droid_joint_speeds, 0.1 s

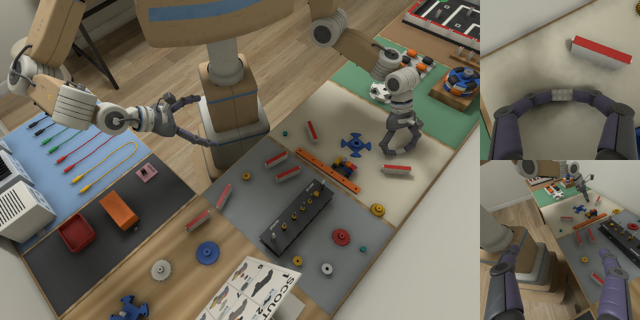R joints 38 45 -42 106 -72 16 136, 303 -117 240, -15 82 -55, 98 8 -16, 126, tips 0 -74 146, 0 74 147. L joints 10 4 40 72 -26 -53 76, 436 460 1, 52 3 -85, 4 -100 0, 30, tips 0 27 130, 0 -19 131. Torso joints 635. Base. Camera 830 -109 865, -52 7 -85, 26 96 -8

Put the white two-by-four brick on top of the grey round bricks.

[0.00, 0.00, 0.00, 0.00, 0.00, 0.00, 0.00, 0.00, 0.000, 0.000, 0.000, 0.000, 0.000, 0.000, 0.00, 0.00, 0.00, 0.00, 0.00, 0.00, 0.00, 0.89, 0.000, -0.035, -0.006, 0.000, 0.003, -0.013, 0.000, 0.000, 0.000, 0.00]
